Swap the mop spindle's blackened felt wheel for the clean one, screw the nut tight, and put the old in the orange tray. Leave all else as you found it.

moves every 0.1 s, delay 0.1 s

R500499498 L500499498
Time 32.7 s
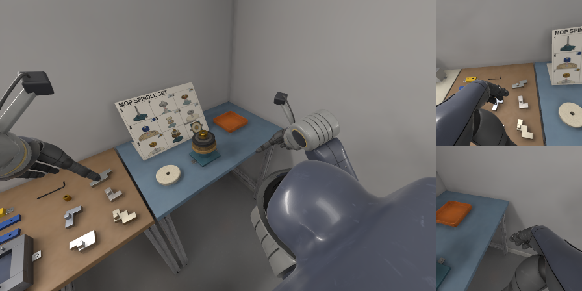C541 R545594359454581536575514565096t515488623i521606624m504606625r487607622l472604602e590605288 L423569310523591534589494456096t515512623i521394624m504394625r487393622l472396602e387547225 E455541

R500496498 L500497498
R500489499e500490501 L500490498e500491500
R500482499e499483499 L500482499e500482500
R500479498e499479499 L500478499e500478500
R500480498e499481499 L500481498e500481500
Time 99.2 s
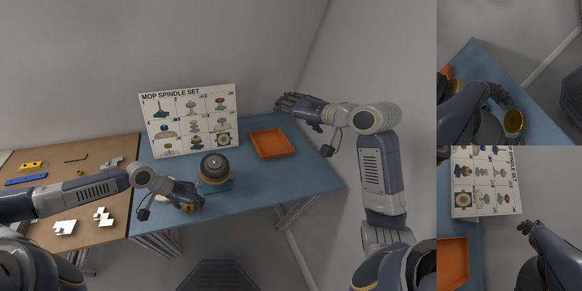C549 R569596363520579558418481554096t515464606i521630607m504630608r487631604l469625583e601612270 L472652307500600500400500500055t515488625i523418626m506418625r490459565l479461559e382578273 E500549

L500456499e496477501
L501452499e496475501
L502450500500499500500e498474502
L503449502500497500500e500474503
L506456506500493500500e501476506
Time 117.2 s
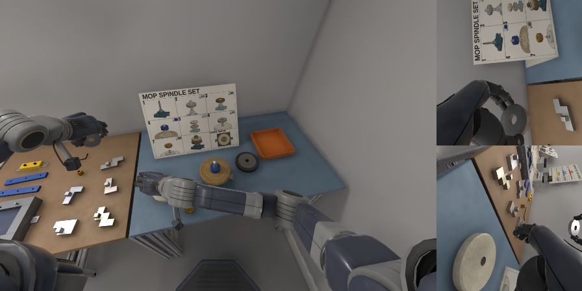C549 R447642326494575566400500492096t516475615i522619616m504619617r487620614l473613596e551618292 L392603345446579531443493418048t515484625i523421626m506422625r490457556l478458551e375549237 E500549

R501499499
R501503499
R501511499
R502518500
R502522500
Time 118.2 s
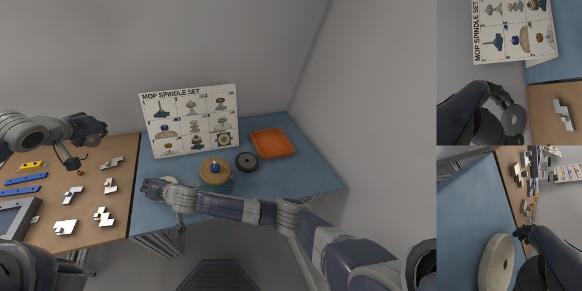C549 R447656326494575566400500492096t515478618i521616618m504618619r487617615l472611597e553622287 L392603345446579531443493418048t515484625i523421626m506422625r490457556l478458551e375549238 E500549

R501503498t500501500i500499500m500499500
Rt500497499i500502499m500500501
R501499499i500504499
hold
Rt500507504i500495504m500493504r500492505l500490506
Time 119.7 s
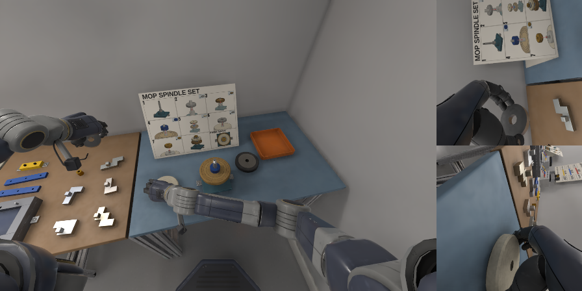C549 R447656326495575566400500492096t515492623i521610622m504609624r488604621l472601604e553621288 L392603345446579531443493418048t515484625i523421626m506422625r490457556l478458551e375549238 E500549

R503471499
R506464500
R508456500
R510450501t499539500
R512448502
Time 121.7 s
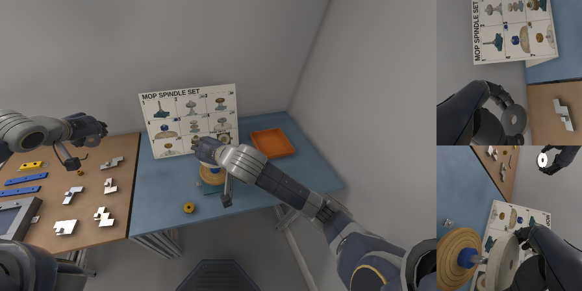C549 R497614338519575564404500529096t515491623i522611622m505609624r488604621l472601604e576617288 L391603345446579531443493418048t515484625i523421626m506422625r490457556l478458551e375549237 E500549

R503506497501500499500
R503512496502500497500t500536501i499470506m500482502
R502513497502500498500
R501511498
R501511498
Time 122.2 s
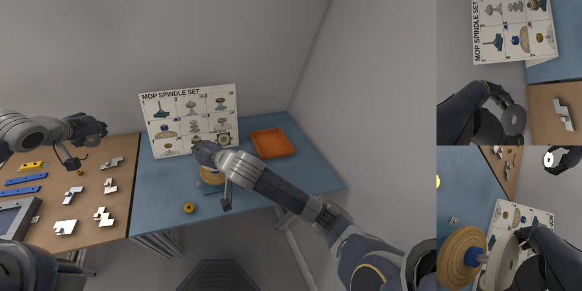C549 R498619337521573565404502529096t515491623i522610622m505609624r488604621l472601604e576620284 L391603345446579531443493418048t515484625i523421626m506422625r490457556l478458551e375549237 E500549

R501511499
R502510499
R502509498
R501506498
hold
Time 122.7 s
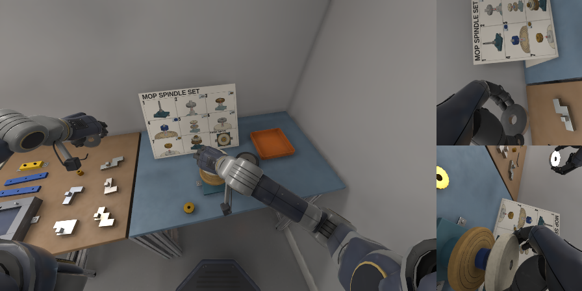C549 R498624337521573565404502529096t515491623i522610622m505609624r488604621l472601604e577623279 L391603345446579531443493418048t515484625i523421626m506422625r490457556l478458551e375549237 E500549

hold
hold
R501505499
R501510499
R501512499
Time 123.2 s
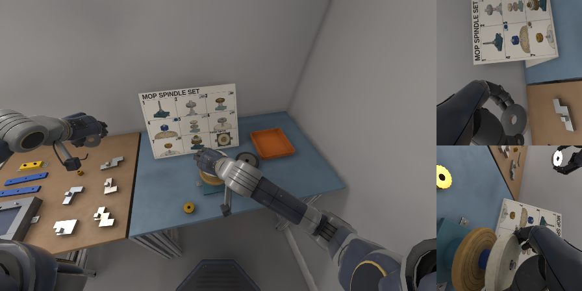C549 R498627337521573565404502529096t515491623i522610622m505609624r488604621l472601604e577624277 L391603345446579531443493418048t515484625i523421626m506422625r490457556l478458551e375549237 E500549

R501511499
R501506499t500535501m499481502
hold
hold
Rt500526503i499477506m500486502
Rt500509502i500493503m500495501l500501500
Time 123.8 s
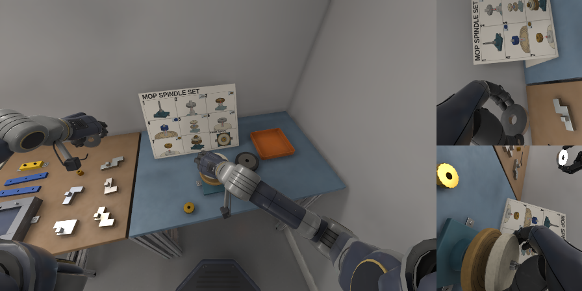C549 R498630337521573565404502529096t515490623i521610622m504609624r488604621l472601604e577625274 L391603345446579531443493418048t515484625i523421626m506422625r490457556l478458551e375549237 E500549

Rt500499500i500501500m500501500r500501500
Rt500499500i500502499m500503499r500503500l500502499
Rt500499500i500502498m500504498r500504499l500503499
Rt500499500i500503498m500505497r500504499l500503498
Rt500489495i500510492m500510493r500510495l500511492
Rt498489494i500506495m500506495r500509494
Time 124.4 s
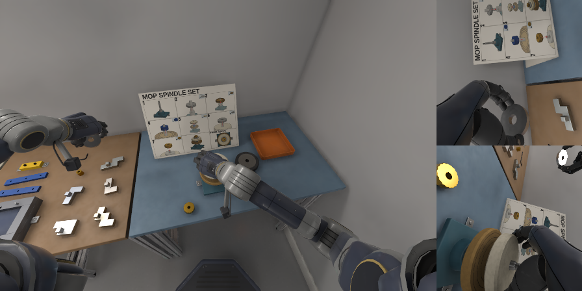C549 R498630337521573565404502529096t515486622i522615619m504614621r487609620l473603603e577625274 L391603345446579531443493418048t515484625i523421626m506422625r490457556l478458551e375549237 E500549

R501500499t497492495i499501499m500501499r500507495
Rt500498498i499497503r500503498
Rm500499501
Ri500498501
hold
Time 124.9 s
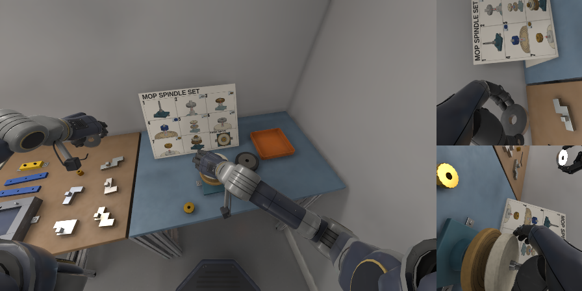C549 R498630337521573565404502529096t515477617i521617618m504617619r487618615l472614595e578625274 L391603345446579531443493418048t515484625i523421626m506422625r490457556l478458551e375549238 E500549

hold
R501497499
R501488499
R501477499
R501469499e498484527
R503465499
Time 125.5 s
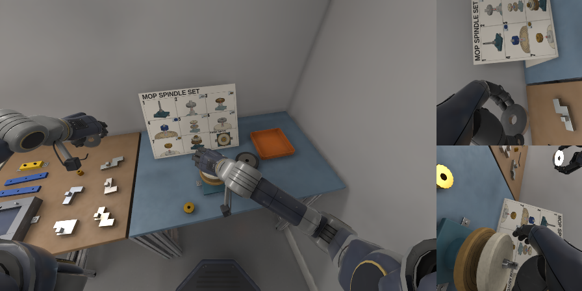C549 R498624337521573565404502529096t515477617i521617618m504618618r487618615l472614595e577621282 L391603345446579531443493418048t515484625i523421626m506422625r490457556l478458551e375549238 E500549

R513466503500501501500
R526472508500503502500 L503499498
R538480512500504504500 L512499497499500498500
R545486515500505505500 L524500497498499496500
R548488516500506505500 L536501497497499494500e500497516
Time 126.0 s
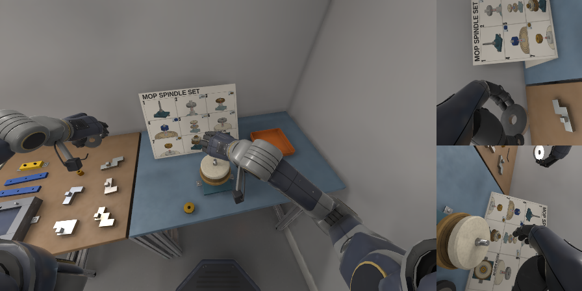C549 R510609341521574564406498533096t515477617i521617618m504618618r487618615l472614595e584618282 L395603345448580530443493418048t515484625i523421626m506422625r490457556l478458551e375549239 E500549

R549489517500506504500 L545502497496499492500e501497523
R548490517500505504500 L549503496495498491500e501499526
R547489517500505505500 L550504496495498490500e501501527
R548489516500505505500 L550504496495498490500t502479496i498510499m501511497e502502529
R548489516500506504500 L549503496495498490500e505502532
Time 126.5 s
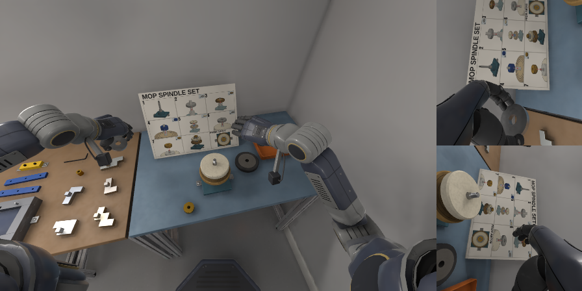C549 R536603351520576562410490542096t515477617i521617618m504618618r487618615l472614595e593617273 L419606343461590521445496417048t515484625i523421626m506422625r490457556l478458551e375549253 E500549

R548489516500506504500 L550503496495498491500e507503535
R548489516500505504500 L550504496495498491500e508507536
R546490515500505505500 L550504496496499490500e510507534
R542490514500505504500 L549504496496499490500e513506534
R533492511500504503500 L549504495495498490500e516508536
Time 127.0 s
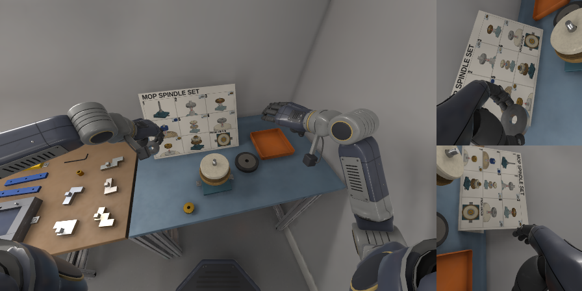C549 R561598360519578559416482551096t515477617i521617618m504618618r487618615l472614595e600614270 L447609341478597512447498415048t516484625i523421626m507422625r490457556l478458551e380551272 E500549

R523494507500503502500 L549503496495498490500t500478495e518510536
R512497503 L549504496496498490500e519510534
L548504496496499490500
L542504496496499492500
R499499498 L536503496497499494500
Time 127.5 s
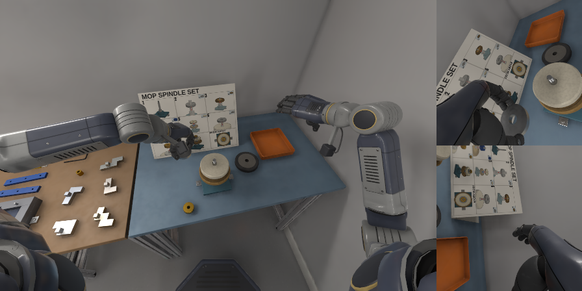C549 R569596363519579558418480554096t515477617i521617618m504618618r487618615l472614595e601612270 L474611339496600502449500414048t516484624i523421626m507421625r490457556l478458551e390557289 E500549

L530503496
L526503497500500498500e520500519
L525504497e520499518
L524503497
L521503497
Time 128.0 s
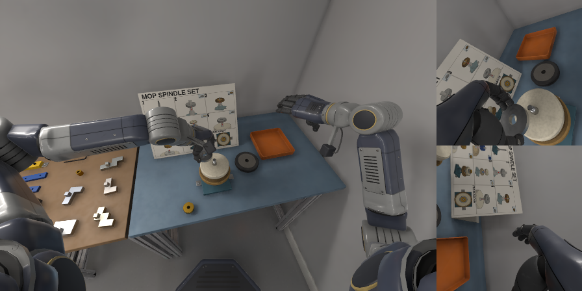C549 R569596363520579558418481554096t515477617i521617618m504618618r487618615l472614595e601612270 L491614338500600500450500413048t515484624i523421626m507421625r490457556l478458551e401559300 E500549

L518503497
L511501498t501479496
hold
hold
hold
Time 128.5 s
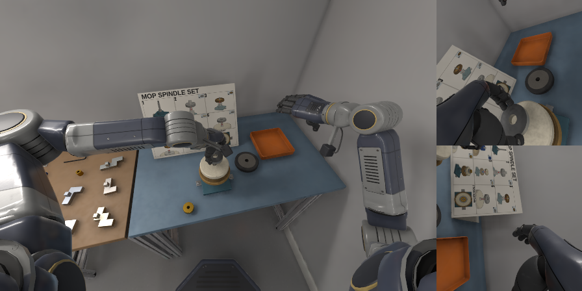C549 R569596363519579558418481554096t515477617i521617618m504618618r487618615l472614595e601612270 L497615338500600500450500413048t516484624i523421626m507421625r490457556l478458551e405560303 E500549

hold
L499499498
R498499499 L498499498
L498499499
hold
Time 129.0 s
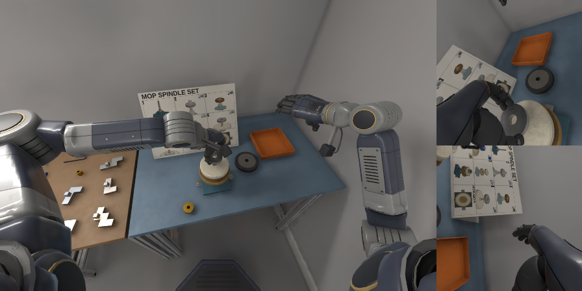C549 R569595363519579558418481554096t515477617i521617618m504618618r487618615l472614595e601612270 L497615337500600500450500413048t516484624i523421626m507421625r490457556l478458551e405560303 E500549

L499499499
hold
L500500499
L499503499
L499506499
L499506499
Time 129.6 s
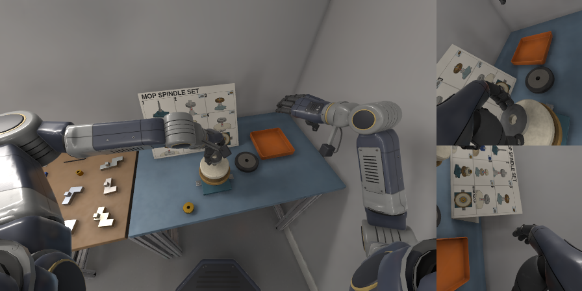C549 R569595363519579558418481554096t515477617i521617618m504618618r487618615l472614595e601612270 L496617338500600500450500413048t516484624i523421626m507421625r490457556l478458551e404561303 E500549

L499506499
L499507499
L500508499
L500508499e502501501
L500509498e503503501
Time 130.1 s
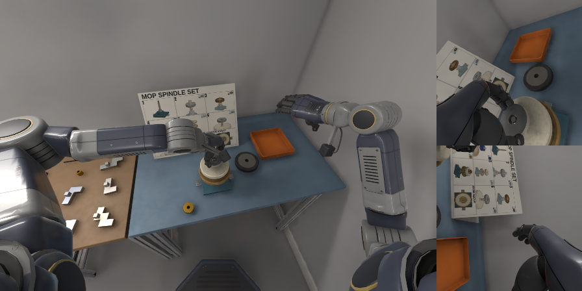C549 R569595363519579558418481554096t515477617i521617618m504618618r487618615l472614595e601612270 L496621338500600500450500413048t516484624i523421626m507421625r490457556l478458551e405563303 E500549

L499509498e501505500
L499509499
L499505499
hold
L500499498
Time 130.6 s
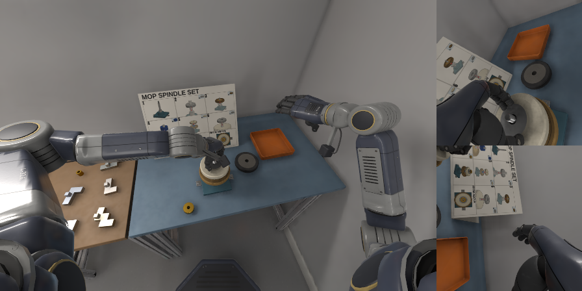C549 R569596363519579558418481554096t515477617i521617618m504618618r487618615l472614595e601612269 L496625338500600500450500413048t515484624i523421626m507421625r490457556l478458551e405566303 E500549

hold
Lt501484497i499508499m500509497
Lt500495500i500503500m500503500
Lt500501500i500499500m500499500
Lt500502500i500498500m500498500
Lt500503500i500497500m500497500
Lt500504500i500496500m500496500
Lt500507500i500494500m500493500r500501502l501502502
Lt500505500i500497500m500496500r500502506l500501503
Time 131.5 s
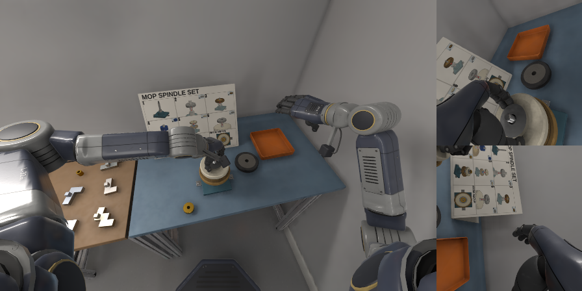C549 R569596363519579558418481554096t515477617i521617618m504618618r487618615l472614595e601612270 L496625338500600500450500413060t515490625i523415626m507415625r490458557l478458551e405566303 E500549

Lr500501504l501502506
Lr500501503l500501504
Lr500500502
Ll500500502
Lr500500502
L499499499r500500502
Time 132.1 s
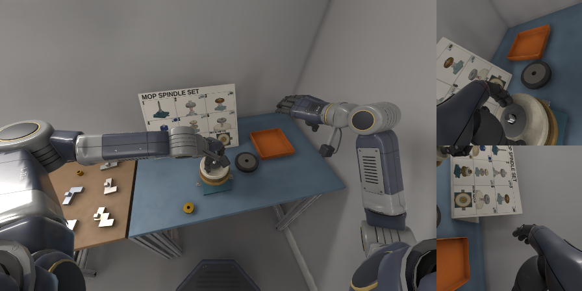C549 R569596363519579558418481554096t515477617i521617618m504618618r487618615l472614595e601612270 L496625338500600500450500413065t515493625i523414626m507413625r490459563l478460558e405566303 E500549

L499497499r500500502l500500501
L500488499i501500500r500500502
L500479499t500496500i501502500m500504500l501501501
L497475495500504500500i500503500
L493476490500509501500i500501500m500502500
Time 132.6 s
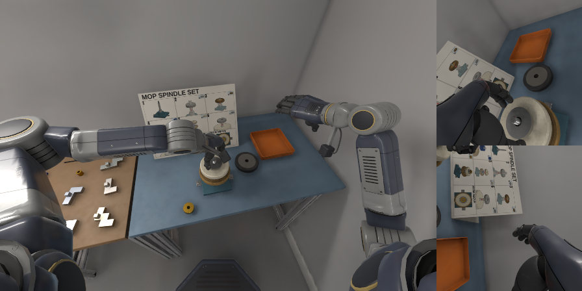C549 R569596363519579558418481554096t515477617i521617618m504618618r487618615l472614595e601612270 L496618337500600500448500415060t515490625i524415626m507416625r490459565l479461559e404562302 E500549

L488485486500513500500t500486499i499506499m500506499r500500499l500499499e481489485
L486495482500516500500t500497500i500501500m500502500r500500501l500499500
L484499481500518500500t500503500m500500501l500500501
L485500481499518500500t500507500m500497501
L485500481499517500500
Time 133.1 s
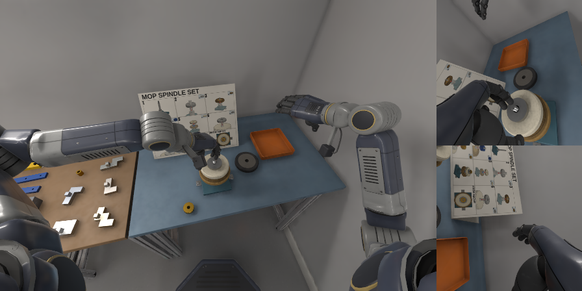C549 R569596363519579558418481554096t515477617i521617618m504618618r487618615l472614595e601612270 L489614328500600500425500434056t515488624i524417626m507418626r490459566l479461560e393559293 E500549

L485500481500518500500
Re500499501 L486500481500518500500e484504480
L486500481500518500500e487504482
L485500481500518500500
L485500481500518500500
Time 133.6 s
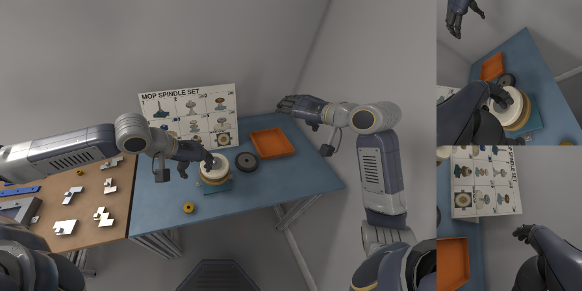C549 R569595363519579558418481554096t515477617i521617618m504618618r487618615l472614595e601612270 L481614318500600500407500462057t515489624i524417626m507417626r490459566l479461560e384562281 E500549

L485502481499518501500
L486505481499517501500
L486512482500517500500e495514486
L487522483500516500500e494517485
L490535488500511500500e498520489
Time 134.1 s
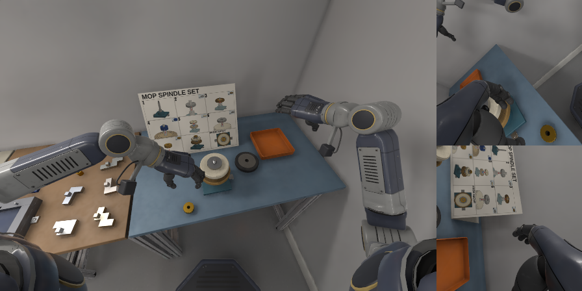C549 R569596363519579558418481554096t515477617i521617618m504618618r487618615l472614595e601612270 L474620309500600500400500494057t515489624i524417626m507417626r490459566l479461560e380571272 E500549

L495545493500506500500
L498548497
L499545499
L500535499e504514499
L500523499e504508501
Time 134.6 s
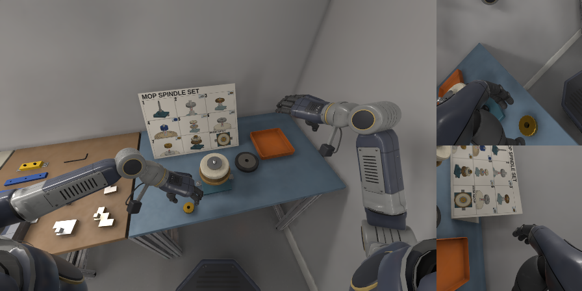C549 R569596363520579558418481554096t515477617i521617618m504618618r487618615l472614595e601612270 L472643307500600500400500499057t515489624i524417626m507417626r490459566l479461560e381583269 E500549

L500511499
L500503499500500500500
hold
L500499499
L500500499t500498500i500502500m500502500
L500507499t500494500r500500499l500500499
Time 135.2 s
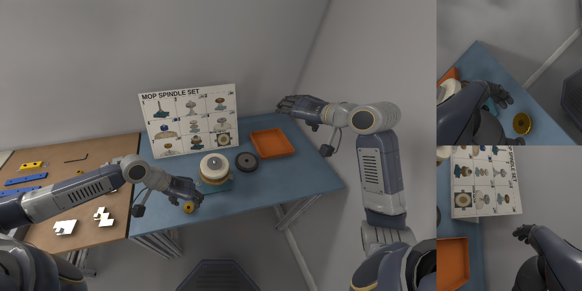C549 R569596363520579558418481554096t515477617i521617618m504618618r487618615l472614595e601612270 L472646307500600500400500499057t515489624i524417626m507417626r490459566l479461560e382584269 E500549

L501514499t500498500
L501516500
L500515499t500502500l501500500
L499514499r500500501
L499512499
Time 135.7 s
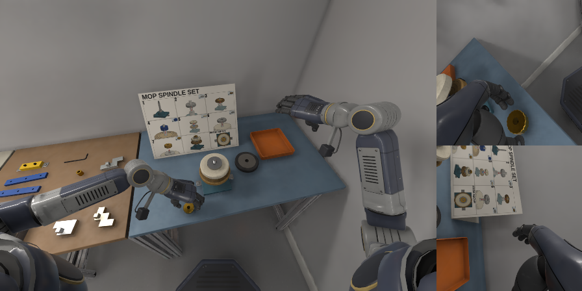C549 R569596363520579558418481554096t515477617i521617618m504618618r487618615l472614595e601612270 L472654307500600500400500499053t515487624i524419626m507419626r490460566l479461559e383589268 E500549

L500507499
hold
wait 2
Lt500497500i500501500m500502500
Lt500491499i500504499m500505499r500500498l500500499
L501499499t500496500i500502500m500502500r500500499l500500501
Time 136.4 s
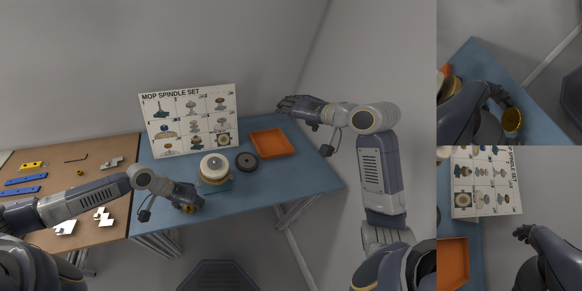C549 R569596363520579558418481554096t515477617i521617618m504618618r487618615l472614595e601612270 L472657307500600500400500499051t515486624i524419626m507420626r490460566l479461559e384590268 E500549

Lt500501500i500501500r500501500
Lt500495500i500507500m500507500r500500501l500500501
Lt500498500i500502500m500502500
Lt501483497i499508499m499508498r500499498l500500498
Lt500502500i500505500m500505500r500499500l500500499
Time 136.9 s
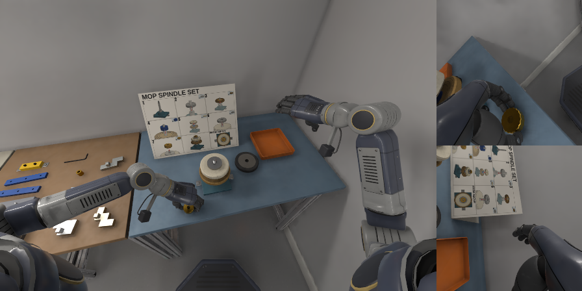C549 R569596363520579558418481554096t515477617i521617618m504618618r487618615l472614595e601612270 L473656307500600500400500499040t515480624i524425625m507426625r490460566l479461560e384590268 E500549

Li500502500m500501500r500500501
Lt501487497i500507498m500506498r500500499l500500499
Lt503468490i499514496m499513495r500500497l501499498
Lt504458483i498520494m499518492l501499497
L500495499t504461484r500500497
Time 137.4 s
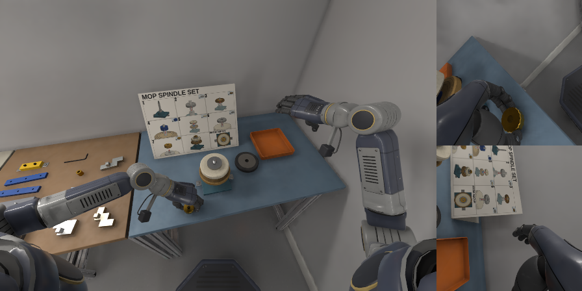C549 R569596363520579558418481554096t515477617i521617618m504618618r487618615l472614595e601612270 L473657307500600500400500499033t516476623i524428625m506429624r490459564l479460557e384590268 E500549

L500486499t504461484i497522493m500520492r500500497l500500498
L500476499500499500500l500500498e496486504
L500469499500497500500t504462485i497521494m500519493r500500497l500499498
L500463499500496500500t504464486i497519495m500518494l500499498
L500456499500494500500t503467487i497518495m500516494r500499497l500499498
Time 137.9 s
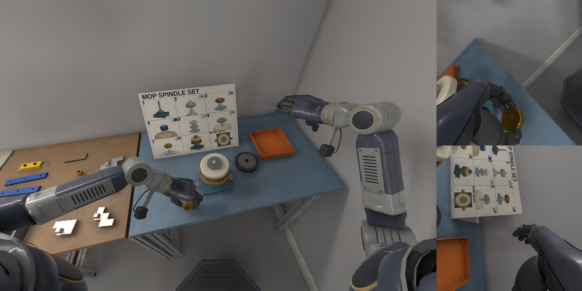C549 R569596363520579558418481554096t515477617i521617618m504618618r487618615l472614595e601612270 L472645307500600500400500496032t515476624i524429625m506430624r490459560l479459554e381583268 E500549

L500451499500493500500t503469489i498517495m500515494l500499498e494474502
L501449499500492500500t502471490i498516496m500514495r500499498l500499498e495473503
L503452502500488500500t502472491i498515496r500499498e497474504
L507458506500481500500t502473492m500513496e498471507
L510467510500476500500t502474492r499499499e503471513
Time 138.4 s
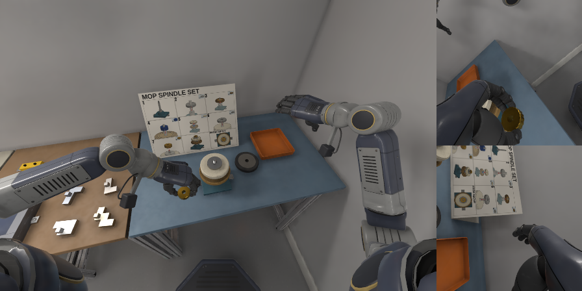C549 R569596363520579558418481554096t515477617i521617618m504618618r487618615l472614595e601612270 L473620308500600500403500478032t515476624i524429625m506429625r490458556l478458551e379568270 E500549

L512478514500473500500i498514497e506475517
L513487515500471499500e510478521
L514492515500470499500e514481526
L514496516500471500500
L514498516501471500500
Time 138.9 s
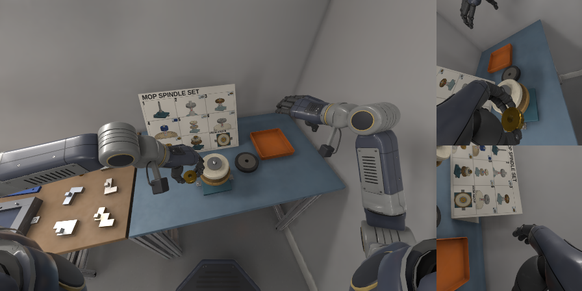C549 R569596363520579558418481554096t515477617i521617618m504618618r487618615l472614595e601613270 L480611316500600500427499432032t515476624i524429625m506429625r489457556l478458551e385557283 E500549

L513498516501470500500
L514498516500470499500
L514498516500470499500e537493535
L513498515500471500500e540492532
L513498515501471500500e543494529
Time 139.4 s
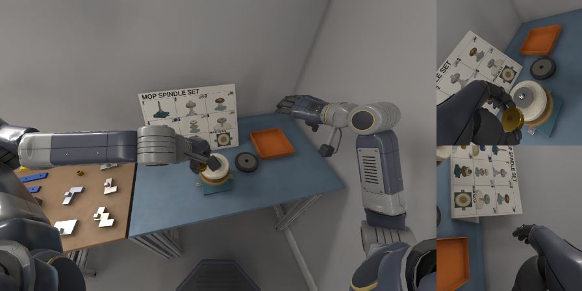C549 R569596363520579558418481554096t515477617i521617618m504618618r487618615l472614595e601612270 L487610326500600500474500403032t515476624i524429625m506429625r489457556l478458551e404553302 E500549

L514498516501471500500
L514498516500471500500
L513499515500471500500
L511499513500474500500e538501514
L509499510500480500500e530496509
